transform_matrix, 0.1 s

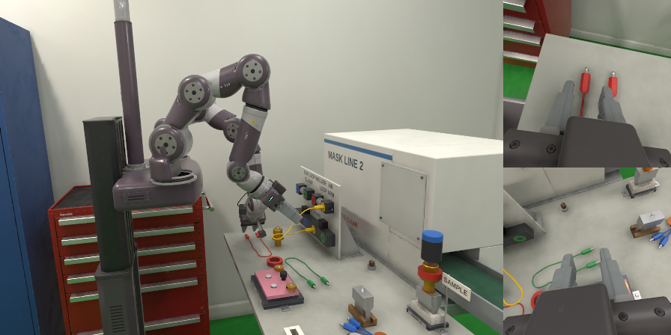R 405 -255 241, 74 -7 -67, -10 -99 -2, 33. L 346 157 59, -2 72 -70, 100 2 -1, 34. Base. Camera 69 -1228 594, 21 96 -19, 98 -22 -3
right matrix: 0.667 -0.101 0.738 0.405 -0.079 -0.995 -0.065 -0.255 0.741 -0.015 -0.672 0.241; gripper: 0.033
left matrix: -0.007 1.000 -0.021 0.346 0.699 0.019 0.715 0.157 0.715 -0.010 -0.699 0.059; gripper: 0.034
base: 0.000 0.000 0.000

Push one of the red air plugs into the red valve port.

right matrix: 0.664 -0.123 0.738 0.389 -0.091 -0.992 -0.083 -0.281 0.742 -0.012 -0.670 0.239
left matrix: -0.028 0.999 -0.033 0.346 0.702 0.043 0.711 0.160 0.711 -0.003 -0.703 0.054
